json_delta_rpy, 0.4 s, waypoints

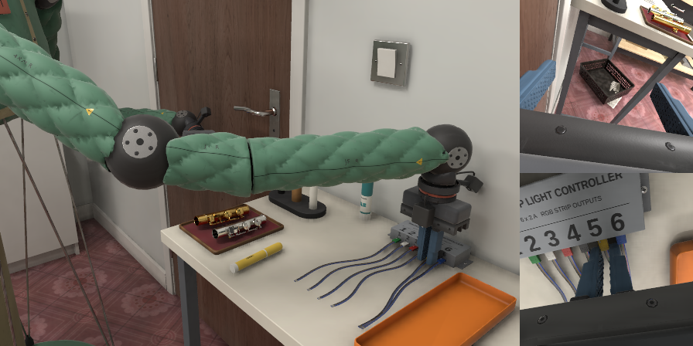R 1023 -176 868, -1 0 -100, 69 -72 -1, 9. L 510 331 872, 64 -72 -26, -71 -69 16, 110. Camera 804 -964 1328, -11 93 -36, 99 12 0

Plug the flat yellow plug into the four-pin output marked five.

{"right": {"position": {"x": 5.0, "y": 4.6, "z": 0.4}, "rotation": {"roll": 0.5, "pitch": -0.8, "yaw": -0.1}, "grip": 0.04}, "left": {"position": {"x": 0.4, "y": -0.1, "z": -0.1}, "rotation": {"roll": 0.1, "pitch": 0.0, "yaw": 0.0}}}
